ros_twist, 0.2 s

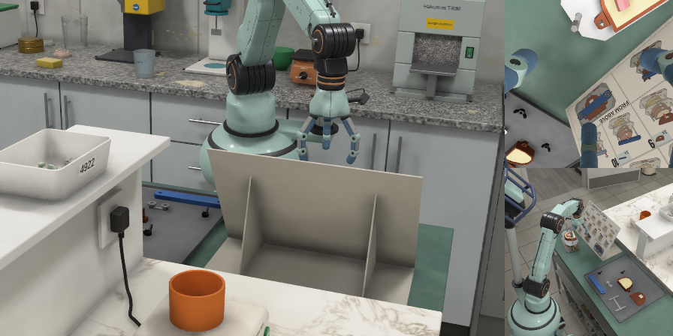R 429 326 204, -1 1 -100, 97 24 0, 99, tips 0 -57 146, 50 28 147, -50 29 147. Base. Camera 1974 621 741, -90 -27 -35, -30 95 3

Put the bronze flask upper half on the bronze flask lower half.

twist: {linear: {x: 0.056, y: -0.228, z: -0.012}, angular: {x: -0.01, y: -0.03, z: -1.09}}
gripper: {position: 0.099}
thumb: {thumb_x: 0.000, thumb_y: 0.000, thumb_z: 0.000}
index: {index_x: 0.000, index_y: 0.000, index_z: 0.000}
middle: {middle_x: 0.000, middle_y: 0.000, middle_z: 0.000}
cmd_vel: {linear: {x: 0.000, y: 0.000}, angular: {z: 0.00}}
